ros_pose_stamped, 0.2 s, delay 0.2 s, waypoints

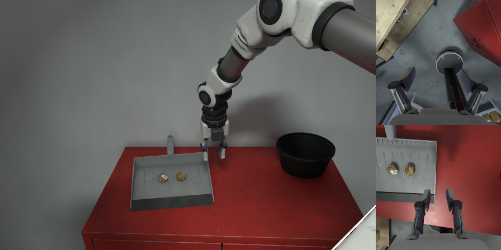R 691 -376 119, 18 -12 -98, -52 -86 1, 36. L 564 248 332, 0 0 -100, 0 -100 0, 96. Camera 91 180 627, 71 -55 -45, -64 -77 -6
right_pose: {position: {x: 0.6912, y: -0.3764, z: 0.1190}, orientation: {x: 0.958, y: -0.266, z: 0.101, w: 0.035}}
right_gripper: {position: 0.0359}
left_pose: {position: {x: 0.5642, y: 0.2477, z: 0.3322}, orientation: {x: -1.000, y: 0.000, z: 0.001, w: 0.001}}
left_gripper: {position: 0.0960}

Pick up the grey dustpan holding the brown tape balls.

right_pose: {position: {x: 0.7058, y: -0.3756, z: 0.0951}, orientation: {x: 0.944, y: -0.304, z: 0.121, w: 0.040}}
left_pose: {position: {x: 0.5638, y: 0.2469, z: 0.3324}, orientation: {x: -1.000, y: 0.000, z: 0.001, w: 0.000}}
